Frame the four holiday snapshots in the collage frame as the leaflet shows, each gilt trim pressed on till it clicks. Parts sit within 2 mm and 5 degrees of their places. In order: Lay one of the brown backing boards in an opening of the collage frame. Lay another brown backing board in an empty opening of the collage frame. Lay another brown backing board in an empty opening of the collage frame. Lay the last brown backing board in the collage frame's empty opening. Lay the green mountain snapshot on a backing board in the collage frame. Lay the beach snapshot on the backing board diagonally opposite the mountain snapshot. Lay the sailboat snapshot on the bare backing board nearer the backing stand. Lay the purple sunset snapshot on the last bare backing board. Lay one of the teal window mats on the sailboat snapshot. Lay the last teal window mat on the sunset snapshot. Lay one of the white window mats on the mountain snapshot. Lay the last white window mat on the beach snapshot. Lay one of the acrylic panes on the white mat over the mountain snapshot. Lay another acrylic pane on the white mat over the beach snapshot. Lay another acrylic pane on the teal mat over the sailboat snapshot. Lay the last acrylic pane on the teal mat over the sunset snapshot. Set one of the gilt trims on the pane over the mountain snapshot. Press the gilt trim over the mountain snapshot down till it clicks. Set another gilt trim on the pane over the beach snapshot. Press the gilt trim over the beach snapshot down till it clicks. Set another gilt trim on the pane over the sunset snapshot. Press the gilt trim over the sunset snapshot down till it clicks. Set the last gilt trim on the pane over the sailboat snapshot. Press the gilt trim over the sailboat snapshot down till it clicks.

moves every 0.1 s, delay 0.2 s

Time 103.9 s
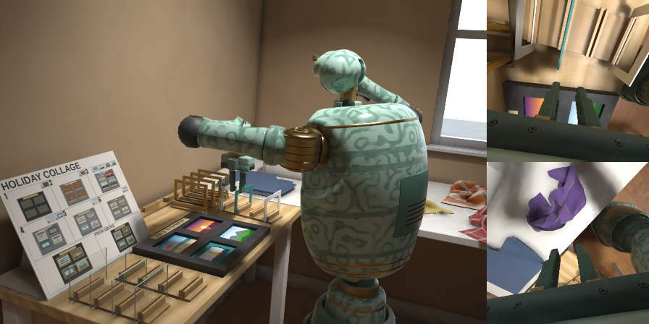C514 R606578698500600499549500413026e668560701 L506624645504600497587495451026e471562579

L511491536502501503500
L505495520
L501498507
hold
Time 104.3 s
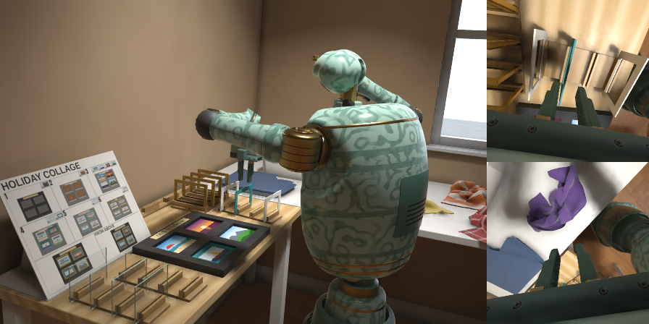C514 R606578698500600499549499413026e668560701 L512620663500600499586499449026e482559597

hold
hold
hold
L499508500
L499516500
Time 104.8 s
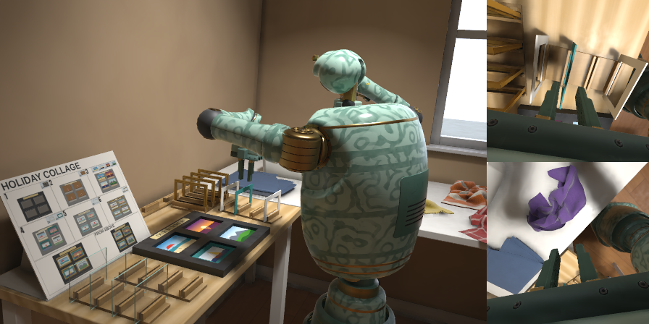C514 R606578698500600499549499413026e669560701 L512620663500600500586500449026e483559598

L500520500
L500520500500500499500
L500519499
L500517499
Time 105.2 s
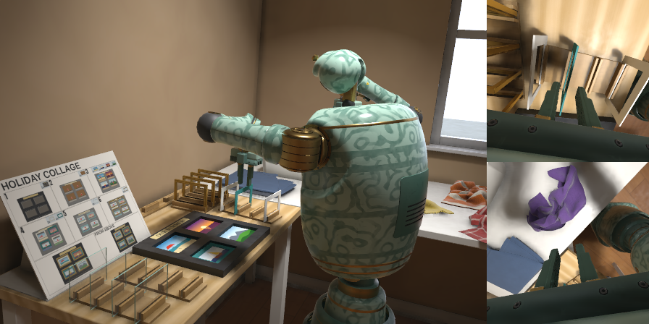C514 R606578698500600499549499413026e669560701 L512626664500600500586500449026e483562598

L500510500500500500500
hold
hold
L500499499500500500474
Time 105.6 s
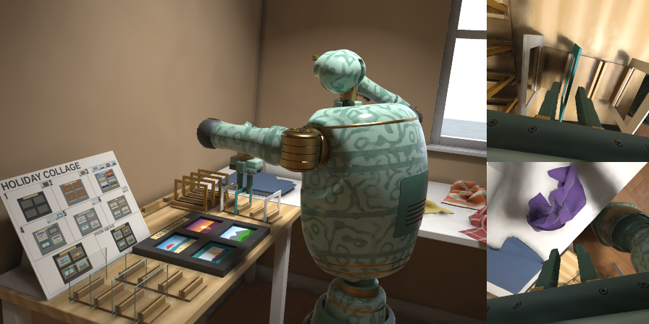C514 R606578698500600499549499413026e669560701 L512632664501600500586499450026e483566598

hold
hold
hold
L500497500
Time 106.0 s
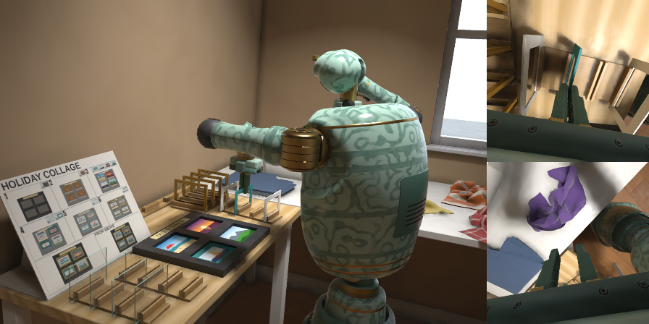C514 R606578698500600499549499413026e669560701 L512632664501600499586499449002e483566598

L500486500
L499475498
L492474487498499498500
L485481475496499495500
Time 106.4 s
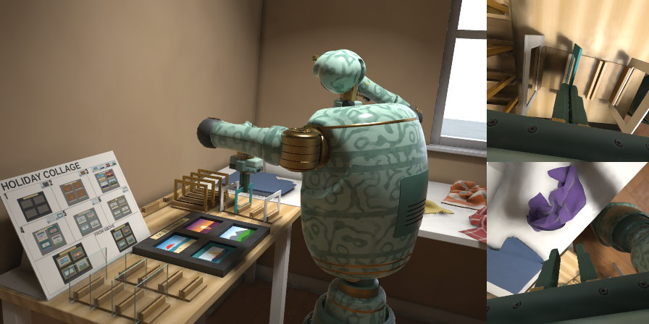C514 R606578698500600499549499413026e669560701 L512630664501600500586499449002e483565598

L477492464494498492500
L473501457493498491500
L472505454492498490500
L472506454492498490500
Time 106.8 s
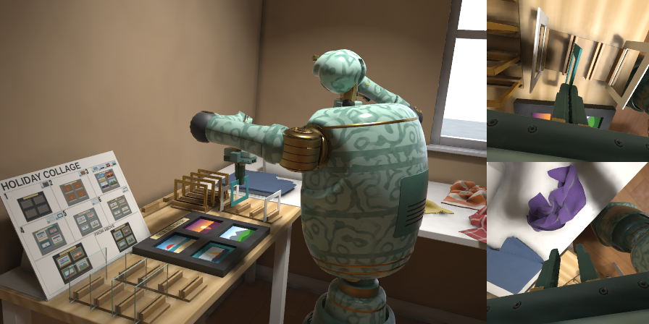C514 R606578698500600499549499413026e669560700 L506622655507600495587491451002e477560590

L472506454492498491500
L472506454492498491500
L472506453492498491500
L473505455493498491500
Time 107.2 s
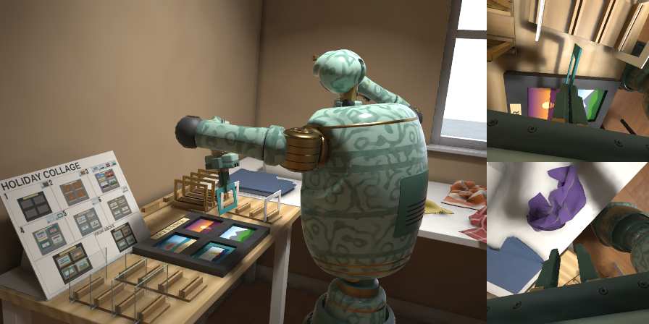C514 R606578698500600499549499413026e669560700 L494625636521597486586475455002e469562574

L477504461494498492500
L482503470495498494500
L490502483496499497500
L496501494498500499500
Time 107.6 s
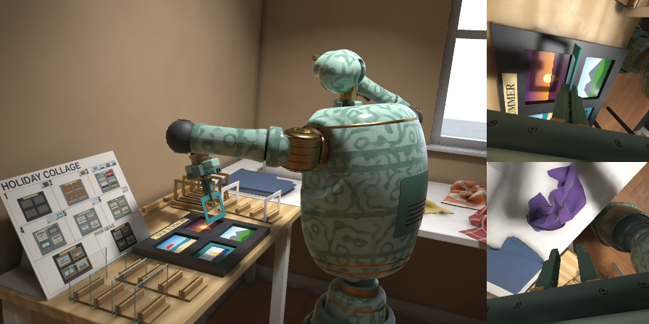C514 R606578698500600499549499413026e669560700 L483626619534592478583460461002e465562560

hold
hold
L501502500
L502504500
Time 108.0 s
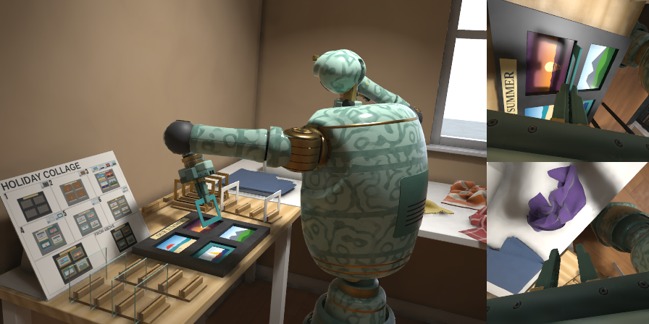C514 R606578698500600499549499413026e669560700 L481627615536590475582457463002e465562558

L502506501
L502506501
L503504501
L503503500502499500500
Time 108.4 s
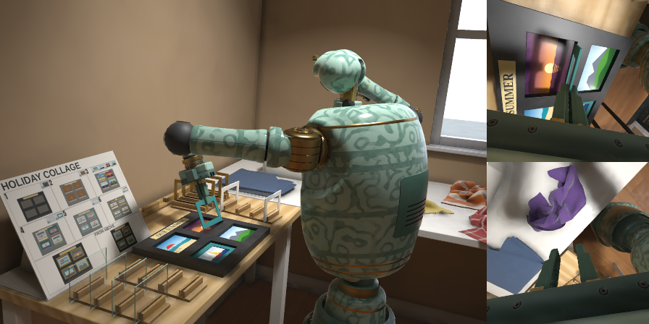C514 R606578698500600499549499413026e669560701 L481629615536590475582457463002e465563558

L502503498503498499500
L502504497505497498500
L502505496505498497500
L502504497504498498524
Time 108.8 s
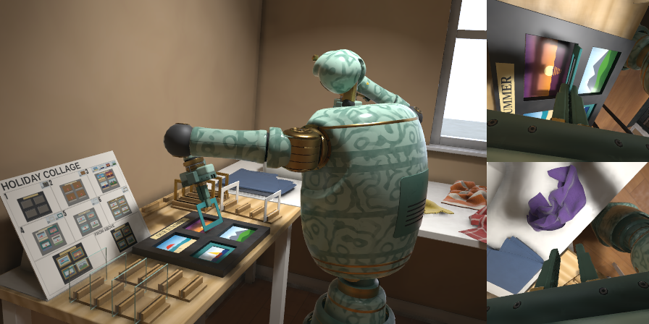C514 R606578698500600499549500413026e668560701 L482631615537590477582457463002e465565557

L501502498
hold
hold
L499500500501500500500
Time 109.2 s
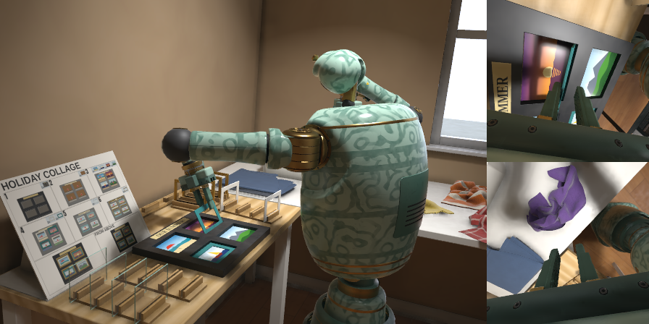C514 R606578698500600499549499413026e669560700 L482632614540590483582457463026e464567553

L495502502501500502500
L490505504502501505500
L485508506502501506500
L483511507502500505500
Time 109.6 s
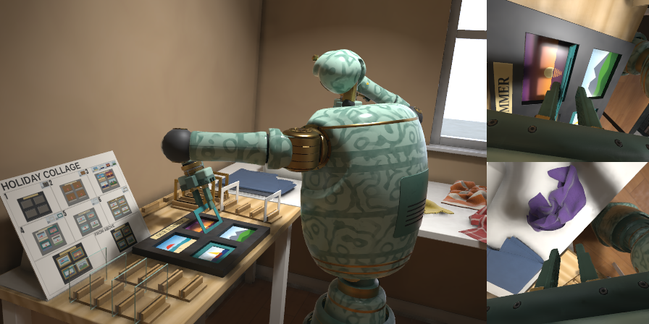C514 R606578698500600499549499413026e669560700 L481633614539591484583458463026e464567552

L486514506502500505500
L491516504503500506500
L495517502503500506500
L495516502503500506500
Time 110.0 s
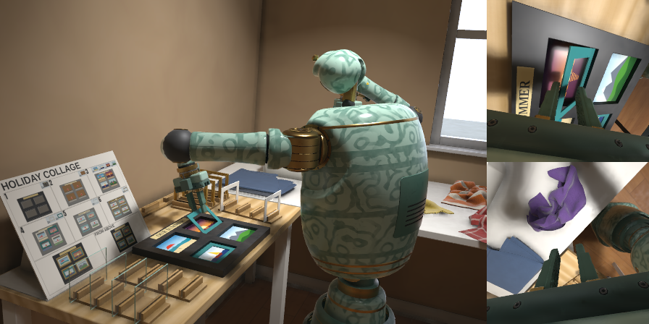C514 R606578698500600499549499413026e669560701 L475637617532594486585465461026e464568554

L491510504503500506500
L489503505503500506500
L492499503
L497499501
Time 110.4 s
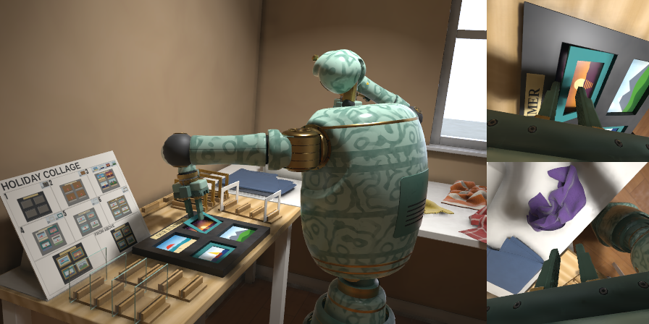C514 R606578698500600499549499413026e669560701 L472644618524597490588474460026e465571554

hold
hold
L511492504500500501500
L523485510501501502500
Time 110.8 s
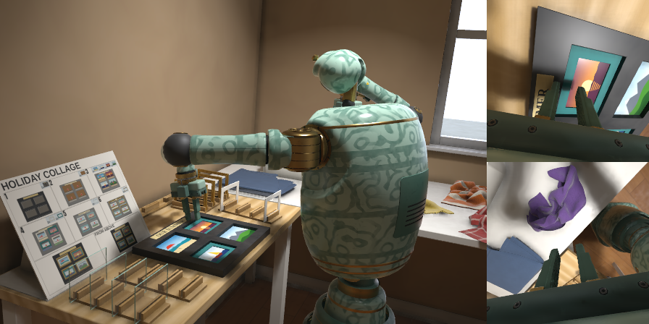C514 R606578698500600499549499413026e669560701 L470644619521598492589478460026e465570554

L535482516502502503500
L542484518502502504500
L545485520502502504500
L546485520502502503500
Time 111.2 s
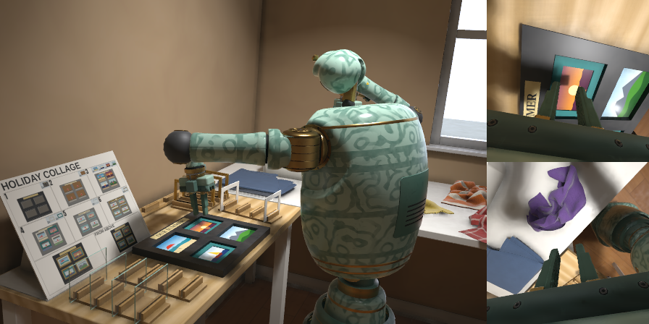C514 R606578698500600499549499413026e669560701 L478639623518598493589481458026e465568556

L546485520502502503500
L546485520502502503500e508499530
L546484520502502503500
L547485520502502503500
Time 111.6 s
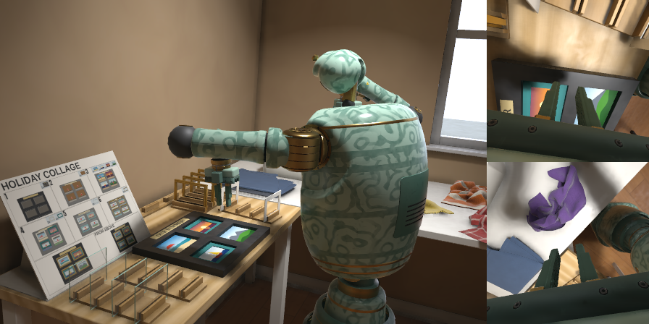C514 R606578698500600499549499413026e669560701 L497633631512599494588487455026e466566567

L546485520502502504500
L546485520502502503500
L546485520502502503500
L544485519502502503500
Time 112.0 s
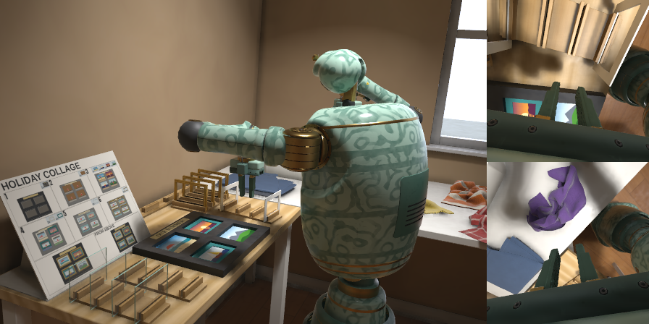C514 R606578698500600499549499413026e669560700 L516627639506600497588493452026e472565582

L538487516502501503500
L529490511502501502500
L516495506
L505498502
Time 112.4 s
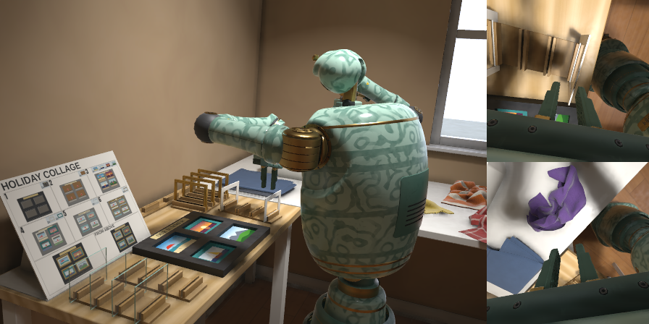C514 R606578698500600499549499413026e669560700 L534621647501600499587499450026e482561597

hold
hold
L500508499
L500517499
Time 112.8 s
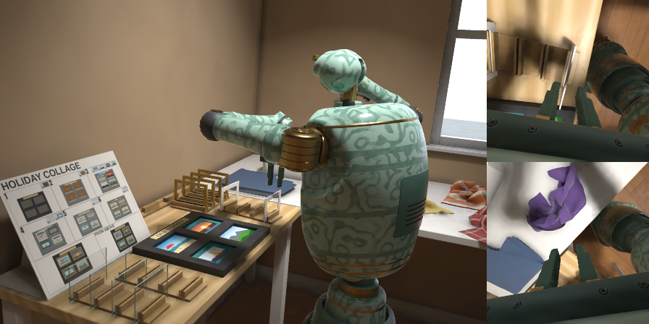C514 R606578698500600499549499413026e669560700 L538620648500600500586500450026e484560600

L499521499
L499521499
L499520499
L499517499500500500500
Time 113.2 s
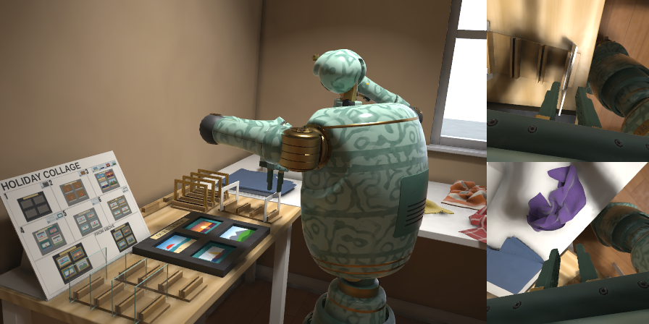C514 R606578698500600499549499413026e669560700 L538625648500600500586500450026e484564600

L499510499
L500503500
hold
L501500500500500500474
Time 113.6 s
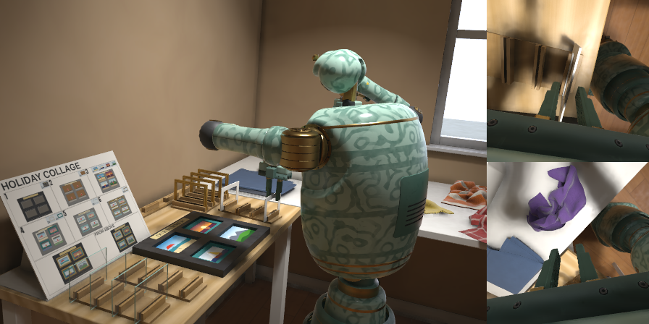C514 R606578698500600499549499413026e669560700 L537632648500600500586499450026e484568600

hold
hold
L500499499
L500497499
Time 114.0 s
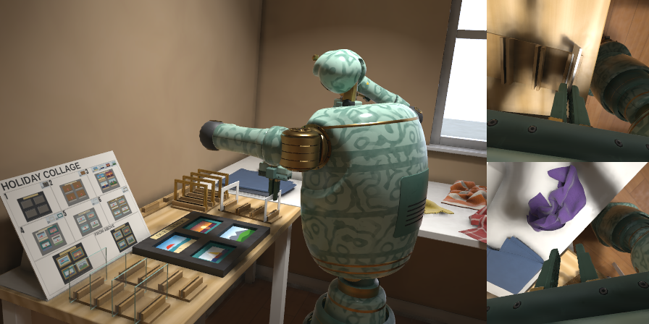C514 R606578698500600499549499413026e669560700 L538633648500600500586499450002e484568600

L500484500
L498472497499500499500
L490473483497499496500
L481484468494498493500e475500468
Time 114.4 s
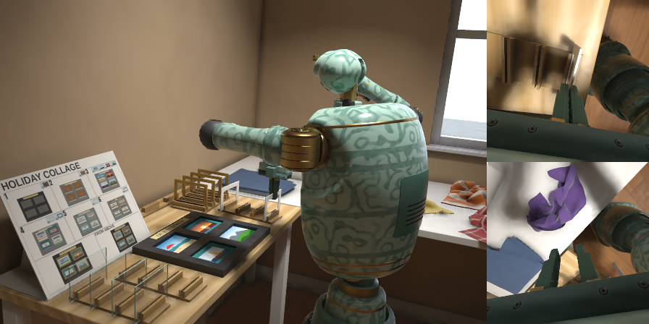C514 R606578698500600499549499413026e669560700 L537630648500600500586500450002e484566600

L474495456493498490500
L471503450491498489500
L470506448491497489500
L470506448491497489500
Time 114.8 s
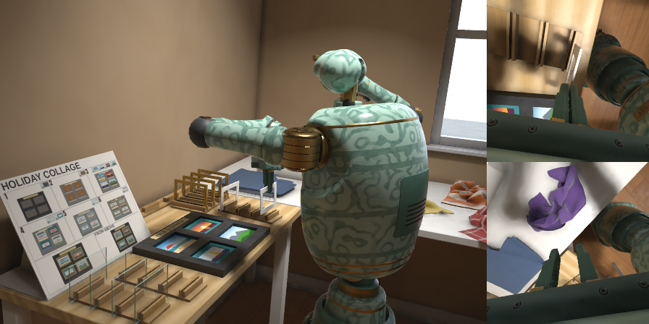C514 R606578698500600499549499413026e669560700 L531623637509599494587489452002e476565588

L470506448491498489500
L471506449491498489500
L475505456492498490500
L480504465493498492500
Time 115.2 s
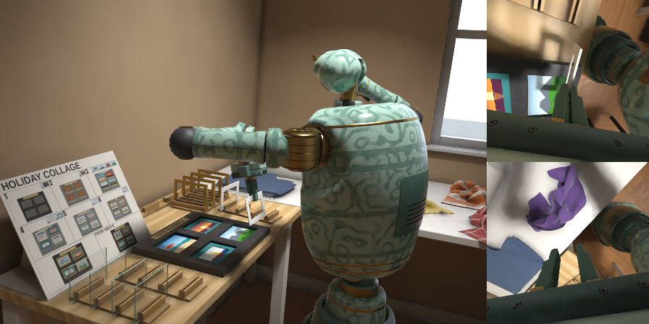C514 R606578698500600499549499413026e669560700 L518625616525595483585470457002e466568564

L489502480
L496501492
hold
hold
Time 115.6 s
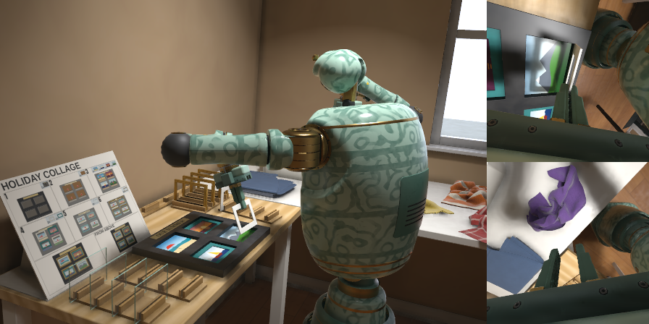C514 R606578698500600499549499413026e669560700 L510626602537590476582457463002e464569548

L499504499499500500500
L499507499
L500508500499500500500
L501507501
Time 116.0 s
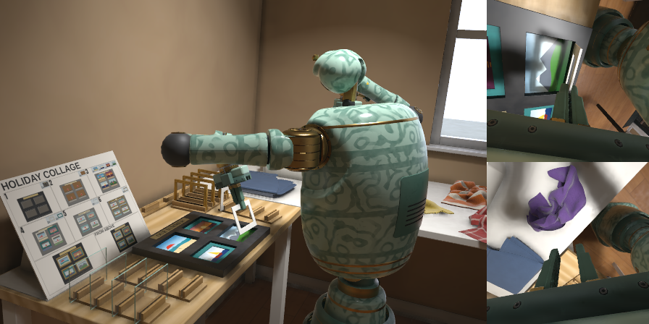C514 R606578698500600499549499413026e669560700 L509627602536590475582457463002e464569548

L503505502
L503503501501500500500
L502503498503499499500
L502505496505498498500
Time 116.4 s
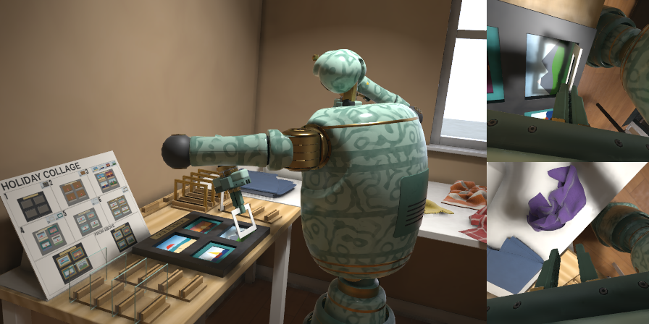C514 R606578698500600499549499413026e669560700 L510630602536590474582456463002e464570549

L502505495505497497500
L501503496504498498524
hold
hold
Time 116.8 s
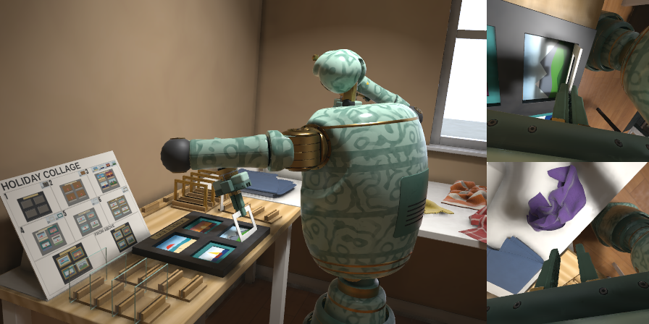C514 R606578698500600499549500413026e669560700 L510632601539590480582456463002e465572545

hold
L499500500
L495503502501500503500
L490506504502500505500
L485509506503500506500
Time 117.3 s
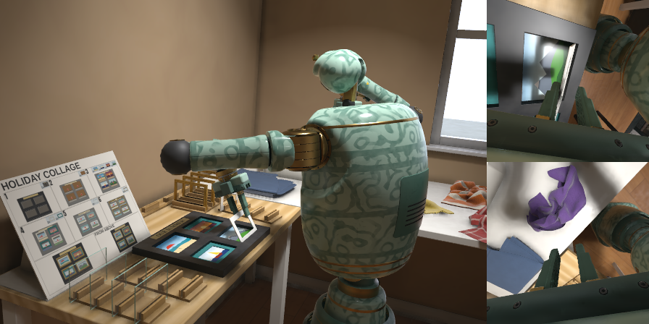C514 R606578698500600499549499413026e669560700 L510632600540590482582456463026e465573543

L483511507502500505500
L486513505502500505500
L491515504502500506500
L494517502503500506500
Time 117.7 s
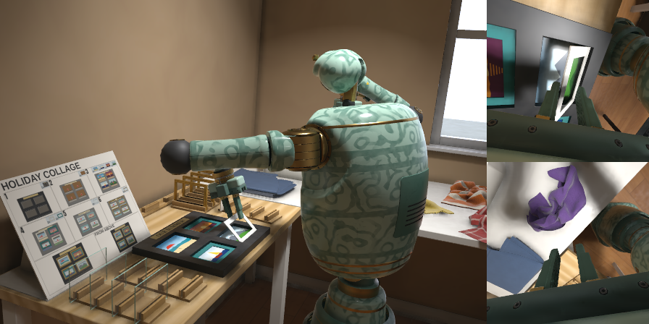C514 R606578698500600499549500413026e669560700 L505636603533593485585463462026e465573543

L495516502503500506500
L492510503503500506500
L489503505503500506500
L491500504
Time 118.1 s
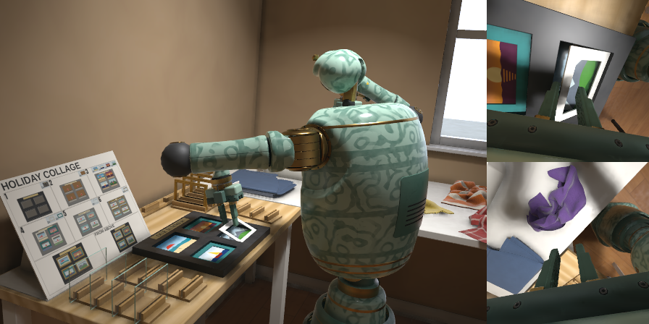C514 R606578698500600499549499413026e669560700 L501643604526596488588472461026e465575544

hold
hold
hold
L500491512501501502500
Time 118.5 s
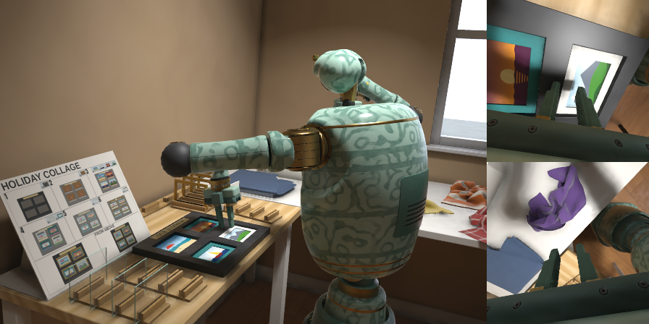C514 R606578698500600499549500413026e669560700 L498644606521597490589477460026e465574544

L500484525501501503500
L501481538502502503500
L501482546502502504500
L501482550502502505500
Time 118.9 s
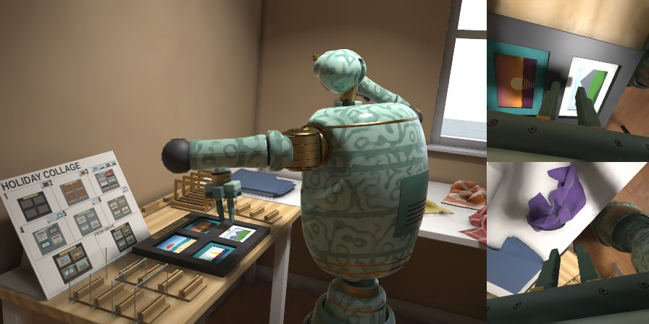C514 R606578698500600499549500413026e669560700 L498640612518598491589480459026e465573549

L500483551503502505500
L500483550503503504500
L500483550503503504500
L500482551503502505500
